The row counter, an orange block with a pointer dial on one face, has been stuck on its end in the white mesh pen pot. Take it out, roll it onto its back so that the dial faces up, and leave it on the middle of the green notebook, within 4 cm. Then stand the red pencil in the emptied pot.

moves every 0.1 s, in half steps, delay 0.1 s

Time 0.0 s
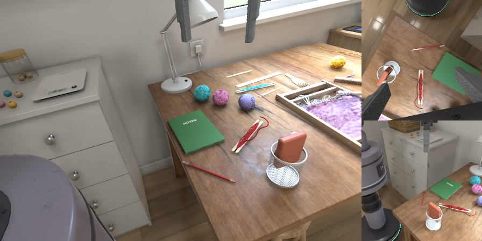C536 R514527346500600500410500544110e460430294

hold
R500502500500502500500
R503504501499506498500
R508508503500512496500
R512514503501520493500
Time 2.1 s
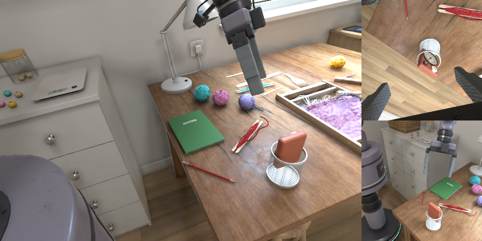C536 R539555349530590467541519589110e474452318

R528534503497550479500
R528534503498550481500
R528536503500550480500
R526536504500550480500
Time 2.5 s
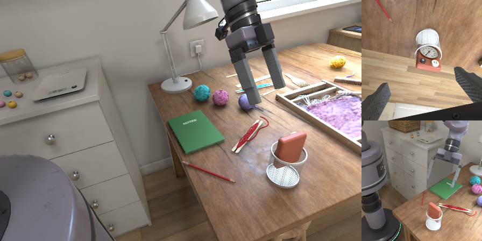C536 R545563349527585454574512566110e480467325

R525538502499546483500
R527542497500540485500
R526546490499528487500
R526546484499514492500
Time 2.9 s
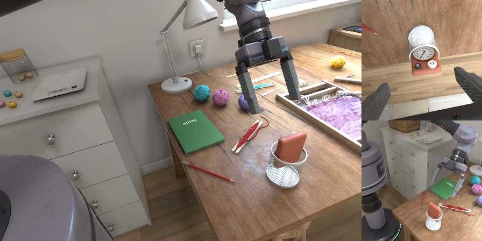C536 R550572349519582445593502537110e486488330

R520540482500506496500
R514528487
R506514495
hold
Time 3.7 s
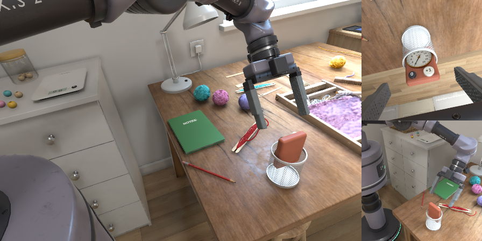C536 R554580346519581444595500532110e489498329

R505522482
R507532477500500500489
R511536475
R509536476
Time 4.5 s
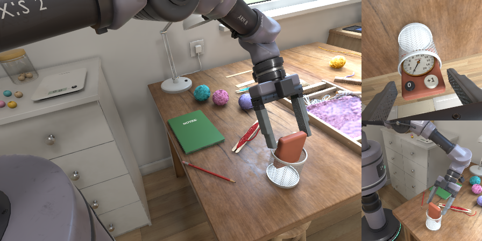C536 R556590338519581444595500532086e492500327

R500500500
R498498501500500500460
R500500500500500500460
R500500500500500500460
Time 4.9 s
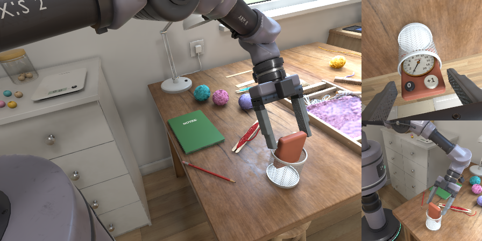C536 R556590338519581444595500532086e492500327

R500500500
R500500500500500500460
R500500500500500500490
R500500500500500500490
R500500500500500500490
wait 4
R500504500
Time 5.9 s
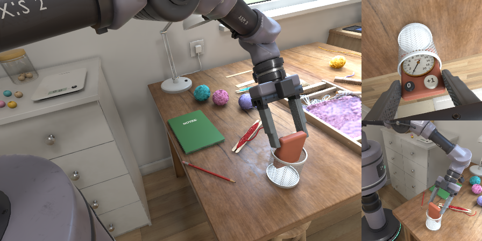C536 R556590338519581444595500532069e492500327

R500508500500498500500
R500512500
R499516498500496500500
R501518497
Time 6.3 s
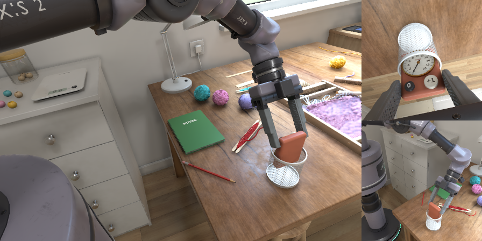C536 R556590339520581444594500533069e492500327

R501522497501496502500
hold
R501524497501496502500
R501524497501496502500
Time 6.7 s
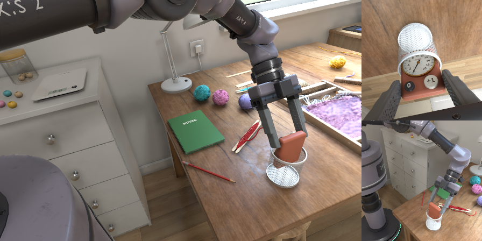C536 R556590339521581444594500535069e492500327

hold
R501524497501496502500
hold
hold
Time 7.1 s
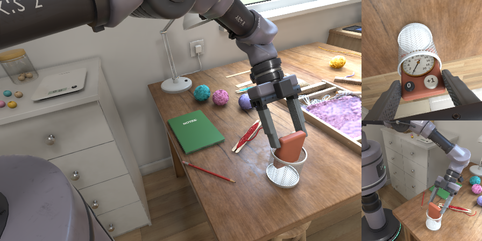C536 R556590339522580445593500536069e492499327

hold
R500522496503496501500
hold
R501522497
R501522497501498502500
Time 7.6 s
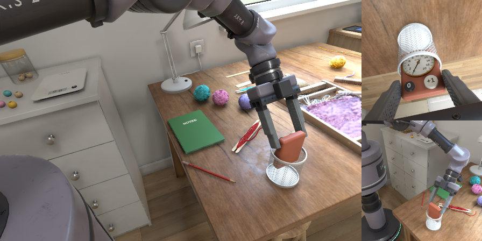C536 R556590339523580445593499537069e492498327

hold
hold
R500522496501496502500
hold
hold
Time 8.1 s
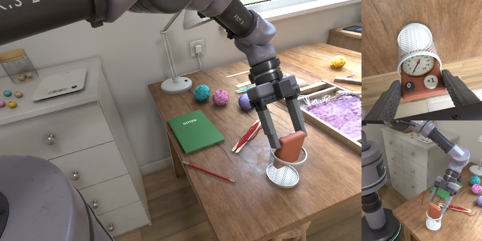C536 R556590339523580445592499538069e491497327

R501522497501498502500
hold
hold
R500524496501496502500
hold
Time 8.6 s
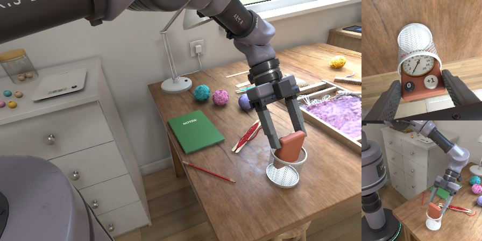C536 R556590339524580445592500539069e491497327

hold
hold
R500524496501498502500
R500524496501496502500
hold
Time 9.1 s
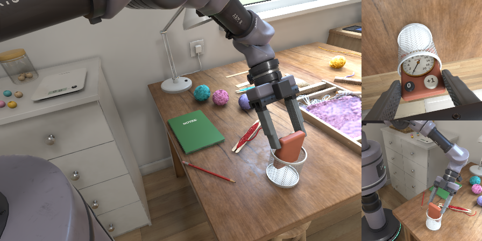C536 R556590339524580446592499540069e491496327

hold
hold
R500524496501498502500
R500524496501496502500
hold
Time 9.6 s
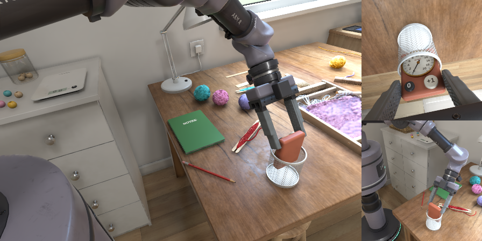C536 R556591339525580446591499541069e491496327

hold
hold
R500524496501498502500
R500524496501496502500
hold
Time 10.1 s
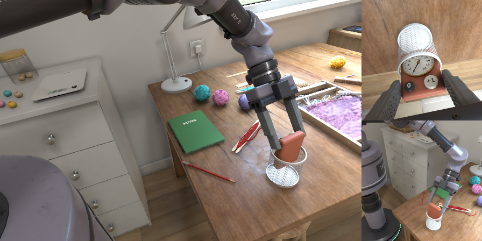C536 R556591339526580446591499542069e491495327

hold
hold
R500524496501496502500
hold
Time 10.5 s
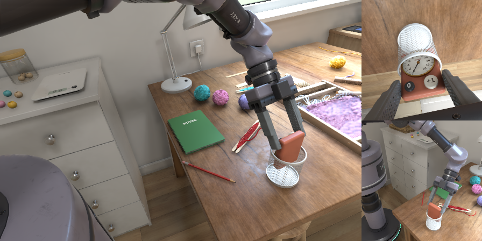C536 R556591339526580447590499544069e491494327

hold
hold
R500524496501498502500
R500524496501496502500
hold
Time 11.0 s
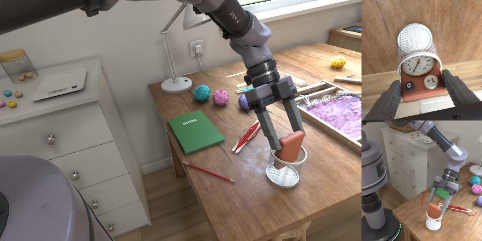C536 R556591339527580447589499545069e491494327

hold
hold
R500524496501496502500
hold
hold
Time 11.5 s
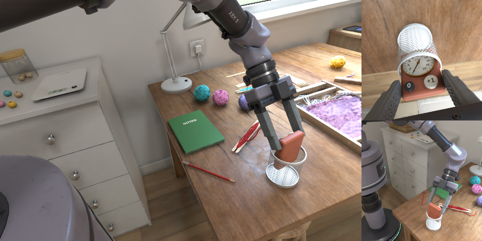C536 R556591339528580447589499546069e490493327

hold
R500524496501498502500
R500524496501496502500
hold
hold
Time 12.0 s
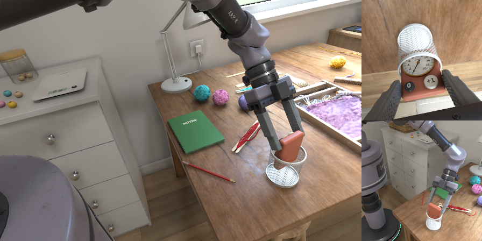C536 R556591339529580448588499548069e490492327

hold
R500524496501496502500
hold
hold
hold
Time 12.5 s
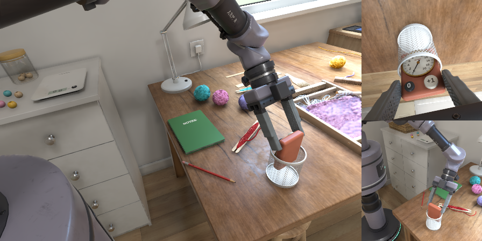C536 R556591339530580448587499549069e490492327

R500524496501498502500
R500524496501496502500
hold
hold
hold
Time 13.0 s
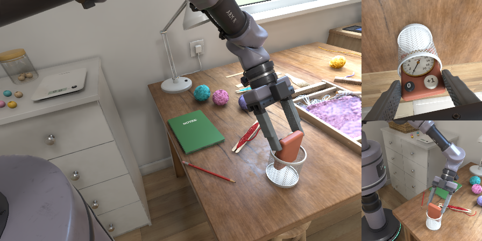C536 R556591339530580449587499550069e490491327

R500524496501498502500
R500524496501496502500
hold
hold
hold
